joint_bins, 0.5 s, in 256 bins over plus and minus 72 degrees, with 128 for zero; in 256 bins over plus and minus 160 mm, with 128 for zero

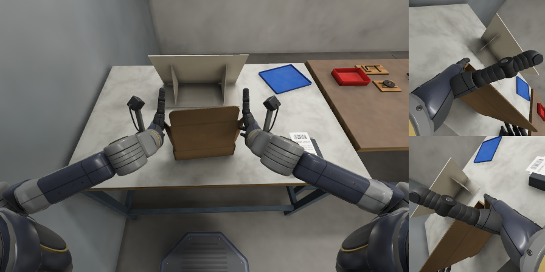R joints 60 55 -103 128 12 -67 154, 466 -70 1015, 49 78 -39, 63 -63 -46, 96, tips 122 1 31, 28 144 96, 4 154 102, -16 126 107, -34 111 93. L joints 60 56 -103 128 13 -66 154, 467 69 1015, 49 -78 -39, -64 -62 46, 96, tips 123 -4 34, 27 -143 97, 4 -155 100, -18 -145 97, -38 -123 85. Torso joints 611. Base. Head 0 55. Camera 105 0 1461, 57 0 -82, 0 -100 0

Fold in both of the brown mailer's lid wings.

129 106 122 124 103 134 118 255 128 128 128 128 130 126 128 130 125 126 131 129 126 133 125 129 106 123 124 104 133 117 254 128 128 128 128 128 128 129 129 129 128 125 123 128 128 128 129 128 128 128 128 128
